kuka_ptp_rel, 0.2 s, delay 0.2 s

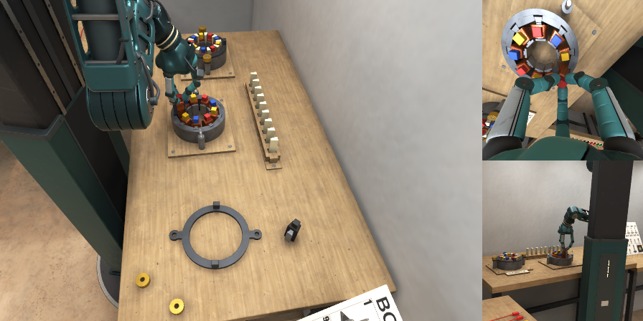R joints -102 -25 127 -37 -97 -103, 107 163 122, -4 -3 -100, -95 -30 5, 11, tips 0 -13 151, 11 7 152, -13 7 151. Torso joints 844. Base. Camera 316 -465 665, -3 62 -78, 99 11 5

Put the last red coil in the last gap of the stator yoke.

PTP_REL {A1 -1.63, A2 0.05, A3 -3.40, A4 -0.88, A5 1.54, A6 3.16}
GRIP(0.0)
SET_index({index_x 0.9, index_y 0.0, index_z 0.1})
SET_middle({middle_x -0.1, middle_y 1.0, middle_z 0.2})
